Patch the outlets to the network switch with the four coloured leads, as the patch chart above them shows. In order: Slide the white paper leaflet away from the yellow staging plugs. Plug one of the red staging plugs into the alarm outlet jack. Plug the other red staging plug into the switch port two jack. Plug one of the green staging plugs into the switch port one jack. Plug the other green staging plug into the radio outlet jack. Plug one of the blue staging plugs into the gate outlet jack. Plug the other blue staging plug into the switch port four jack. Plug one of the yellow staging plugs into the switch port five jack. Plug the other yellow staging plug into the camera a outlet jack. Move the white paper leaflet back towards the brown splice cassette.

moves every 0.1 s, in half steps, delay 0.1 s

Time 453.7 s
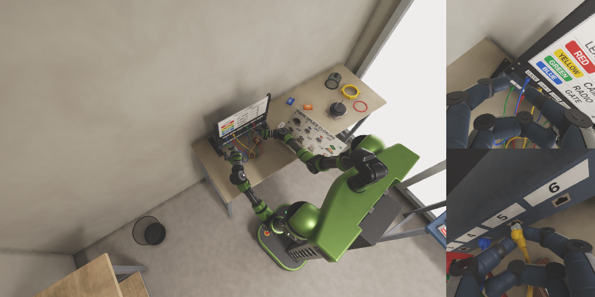C563 R549909489437561548578552536000t500488646i512511644m488478597e639858397 L499850420460555574551447567000t500513646i512479646m488522597e563862306

hold
R500498500
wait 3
R501496498500498500500
hold
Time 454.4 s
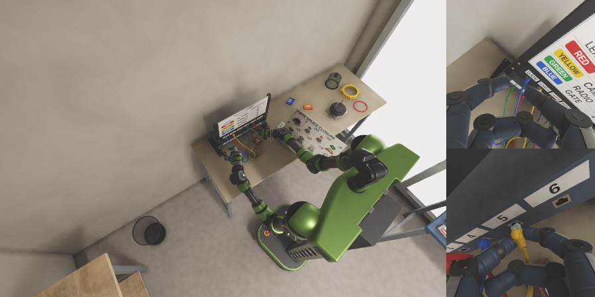C563 R549909490437561548578552536000t500488646i512511644m488478597e638858397 L499850420460555574551447567000t500513646i512479646m488522597e563862306

R500496500
R500498500
hold
R500498500
hold
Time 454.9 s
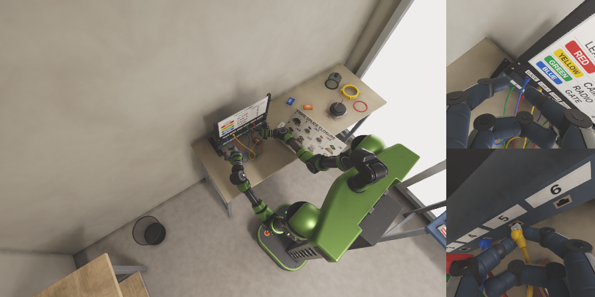C563 R549909490437561548578552536000t500488646i512511644m488478597e638857398 L499849420460555574551447567000t500513646i512479646m488522597e563862306

hold
R500498500498500499500
R501498498497500501500
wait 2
R500500500
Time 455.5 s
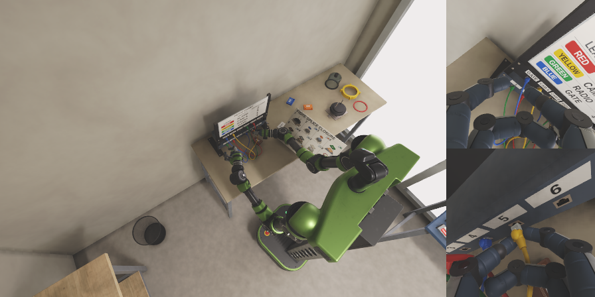C563 R549909489437562547577552536000t500488646i512511644m488478597e638857398 L499850420460555574551447567000t500513646i512479646m488522597e563862306

R499498502
hold
hold
hold
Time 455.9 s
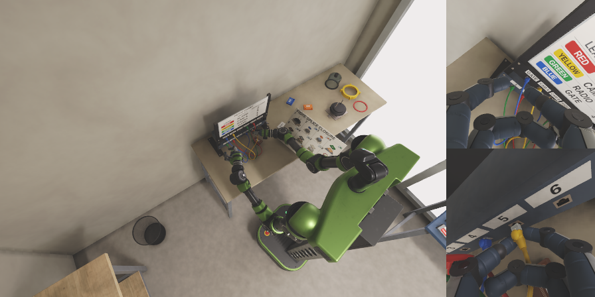C563 R549909490437562547577552536000t500488646i512511644m488478597e638857398 L499849420460555574551447567000t500513646i512479646m488522597e563862306

R501498498499500497500
R502498496498498495500
hold
R502500496
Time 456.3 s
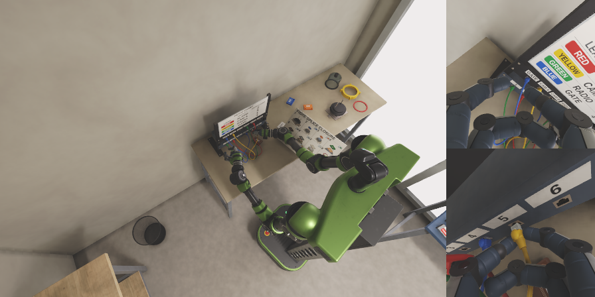C563 R549909489437563546578552536000t500488646i512511644m488478597e638857398 L499850420460555574551447567000t500513646i512479646m488522597e563862306

hold
R501498498
hold
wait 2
R502496501
